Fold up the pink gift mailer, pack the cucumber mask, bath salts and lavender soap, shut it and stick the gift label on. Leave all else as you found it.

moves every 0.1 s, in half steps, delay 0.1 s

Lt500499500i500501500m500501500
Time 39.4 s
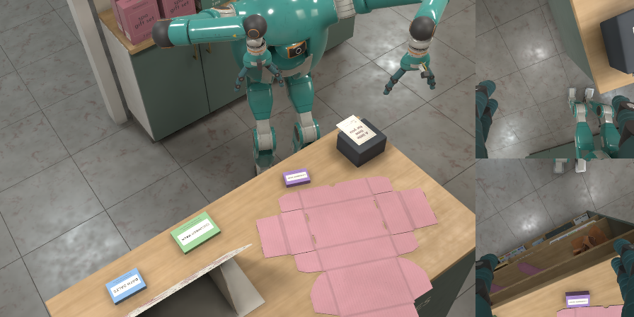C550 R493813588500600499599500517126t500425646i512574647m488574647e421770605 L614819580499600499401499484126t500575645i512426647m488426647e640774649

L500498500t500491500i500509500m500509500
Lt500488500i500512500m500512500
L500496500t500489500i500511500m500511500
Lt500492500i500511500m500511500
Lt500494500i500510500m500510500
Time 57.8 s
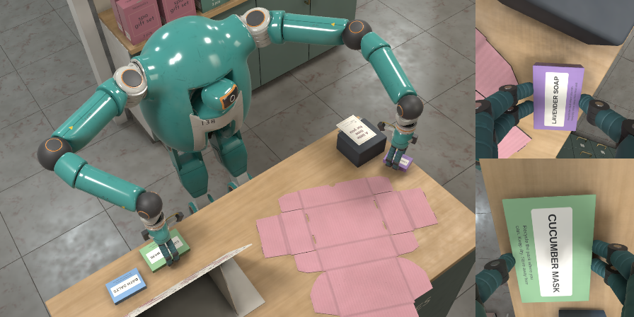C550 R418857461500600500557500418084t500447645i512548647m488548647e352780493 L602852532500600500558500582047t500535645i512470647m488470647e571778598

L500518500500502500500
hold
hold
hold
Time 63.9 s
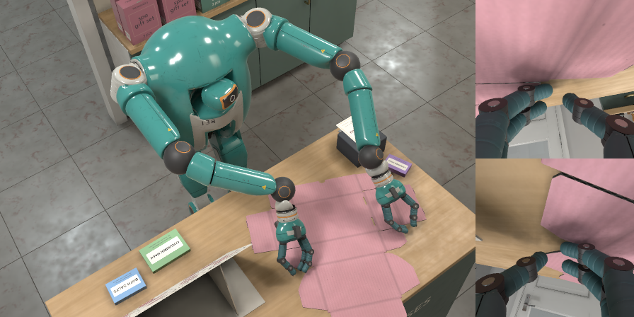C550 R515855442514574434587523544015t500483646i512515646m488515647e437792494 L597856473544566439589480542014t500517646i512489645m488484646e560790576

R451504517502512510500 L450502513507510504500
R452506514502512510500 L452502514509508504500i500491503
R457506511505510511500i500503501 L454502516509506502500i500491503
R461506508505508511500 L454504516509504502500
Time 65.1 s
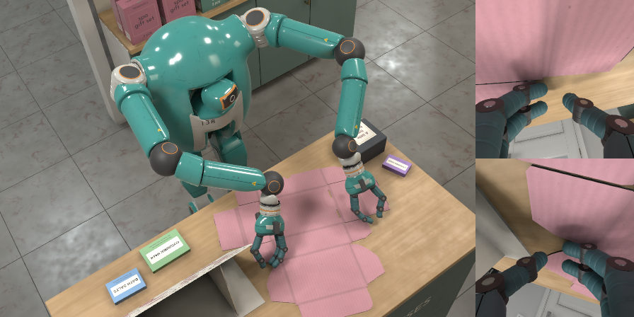C550 R495855446493576436587536533016t500483646i512517647m488515647e428787490 L575856482536575445592480533016t500518646i512484647m488484646e563781581

hold
R491504496501500504500 L492506502502500501500
R484504496501502506500 L486506501504498501500
R481504497502502508500 L478504512507498502500
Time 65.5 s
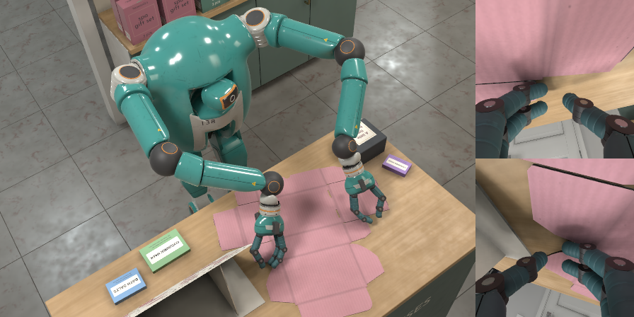C550 R494855446492576436587537533015t500483646i512516647m488515647e428787489 L574856482536576446592480533016t500518646i512484647m488484646e563781581

R481504499502502510500 L469504524509498502500
R482502502502502510500 L467504533509496502500e501482504
R484502504502502510500 L468506535509496502500i500494502
R487502505502500510500 L468506537509496504500
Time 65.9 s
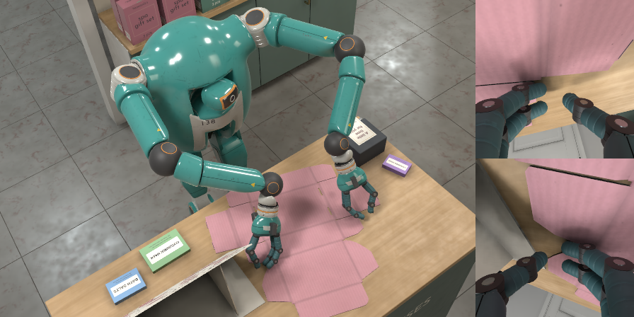C550 R491855446486577437585542532015t500483646i512516647m488515647e428787489 L568856487536579451592479534017t500518646i512482647m488484646e563779581

R487504507504500509500 L469506539509494504500
R488504511504496507500 L469506541509492504500i500495502
R487502514505494503500 L470506543509490504500
R485502516505494503500 L468506543509488504500
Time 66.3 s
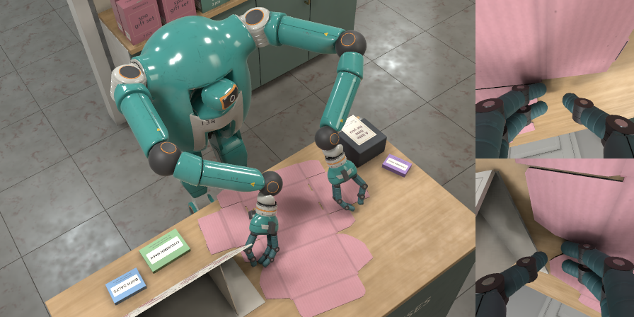C550 R489855448483577439582545534015t500483646i512515647m488515647e428786489 L563856494536582456591479536017t500518646i512483647m488484646e564776583

R484502518505494503500 L468506545509488504500i500496501
R483502521505494503500i500503500 L469506547509490504500
R482502525505494503500e482486492 L469506547509490504500i500496501e499488502
R479502530505496503500 L467506548509492504500
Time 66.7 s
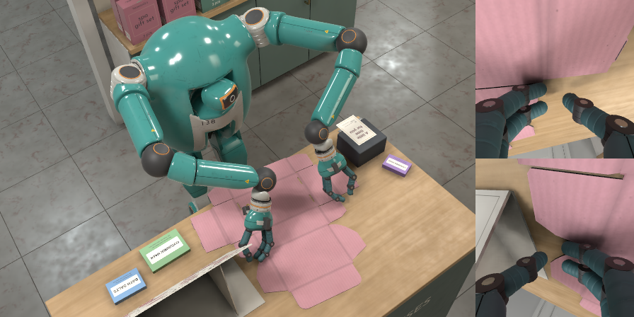C550 R485855452485579440580545539015t500483646i512516647m488515647e423785487 L556856503537585464588480542017t500518646i512483647m488484646e565775585

R476502535505498503500 L467506550509494504500
R472502538505500503500 L465506550509494504500i500497501
R472498538505502503500i500502501 L468502545509496504500
R481480521 L485482529
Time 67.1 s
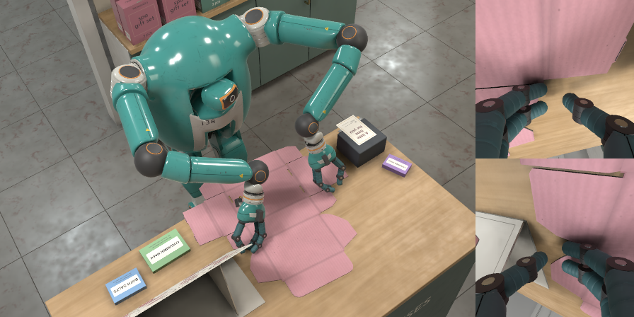C550 R479855460484581443578546543016t500483646i512516646m488515647e419782486 L548856514536589471586480546016t500518646i512484647m488484646e565772586

R494456501 L500458508
R510434498i500499500 L496436493i500501500
R520428507 L483426488i500503499
R531422517i500498499e522454513 L469422485e481454490
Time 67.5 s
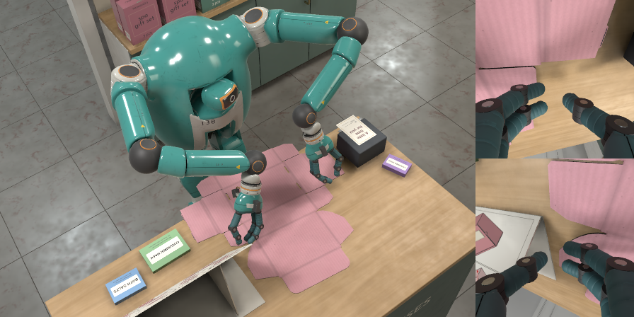C550 R479845462483581444578546542016t500483646i512518647m488515647e417778485 L546846515536589472587480546017t500517646i512481647m488484646e565768588

R532426521 L463426485
R522454515i500499500 L475454490
R507488504 Li500501500
L500502500
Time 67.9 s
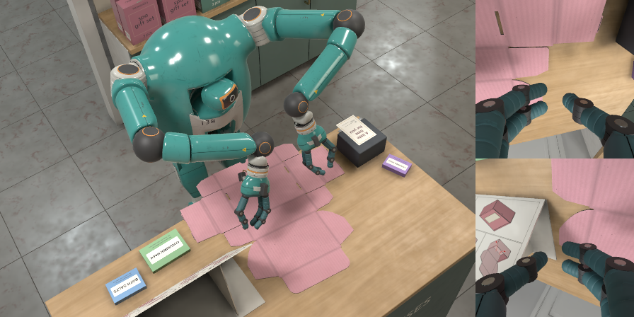C550 R484832466483581444578546542015t500483646i512516647m488515647e421769488 L540833513536589473587479546016t500517646i512483647m488484646e562759587

hold
L500500500m500499500
Lt500508503i500492503m500491503
Lt500522505i500473505m500475505
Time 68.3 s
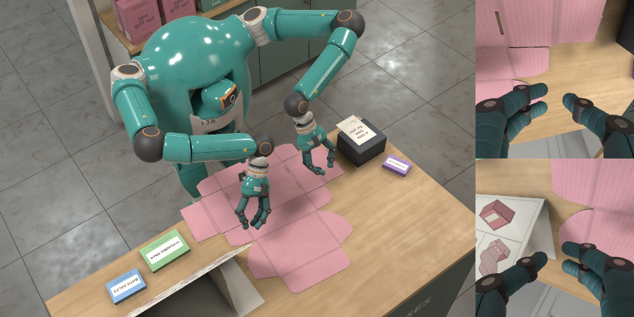C550 R484832465483581444578546542015t500483646i512516647m488515647e421769488 L540833513536589473587480546017t500518646i512484647m488484647e562759586

R500502500 Lt500541504i500465504m500462505
Lt500545498i500456498m500455498
Lt500535494i500471496m500470496
Li500479495m500479494
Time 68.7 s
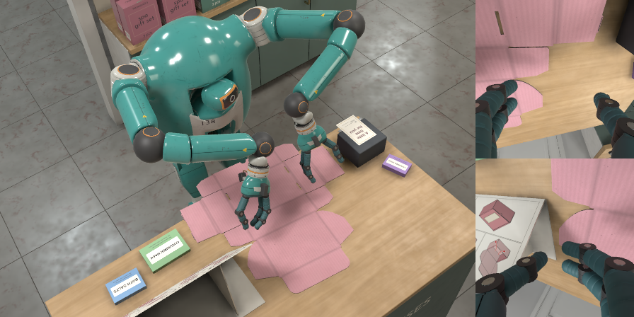C550 R484832465483581444578546542015t500483646i512516647m488515647e421770488 L540833513536589473587480546103t500562650i512442651m488441651e562759586

Lt500508497i500488497
Lt500502500
Lt500501500
R500502502502498500500 Lt500499500i500502500m500503500
